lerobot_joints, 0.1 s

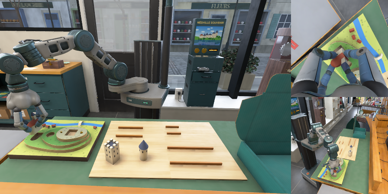R joints 36 -15 39 71 -1 70 -133, 636 -268 105, -1 1 -100, -38 92 1, 24, tips 0 -24 156, 32 0 157, 0 19 154, -32 0 158. Torso joints 581. Base. Camera 976 356 476, -86 -28 -42, -32 95 1
{"j1.pos": 36.2, "j2.pos": -14.9, "j3.pos": 39.5, "j4.pos": 70.8, "j5.pos": -1.0, "j6.pos": 70.3, "j7.pos": -132.9, "grip.pos": 15, "thumb_x.pos": 0.0, "thumb_y.pos": -24.1, "thumb_z.pos": 155.6, "index_x.pos": 31.6, "index_y.pos": 0.0, "index_z.pos": 157.4, "middle_x.pos": 0.0, "middle_y.pos": 18.7, "middle_z.pos": 154.0, "ring_x.pos": -32.4, "ring_y.pos": 0.0, "ring_z.pos": 157.8, "t1.pos": 581.1, "forward.pos": 0.0, "left.pos": 0.0, "turn_left.pos": 0.0}

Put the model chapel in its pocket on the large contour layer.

{"j1.pos": 36.3, "j2.pos": -15.2, "j3.pos": 41.0, "j4.pos": 71.5, "j5.pos": 0.1, "j6.pos": 67.4, "j7.pos": -133.7, "grip.pos": 5, "thumb_x.pos": 0.0, "thumb_y.pos": -3.4, "thumb_z.pos": 145.5, "index_x.pos": -8.4, "index_y.pos": -3.0, "index_z.pos": 134.0, "middle_x.pos": -1.0, "middle_y.pos": -0.3, "middle_z.pos": 143.5, "ring_x.pos": 9.6, "ring_y.pos": -3.0, "ring_z.pos": 132.9, "t1.pos": 581.3, "forward.pos": 0.0, "left.pos": 0.0, "turn_left.pos": 0.0}
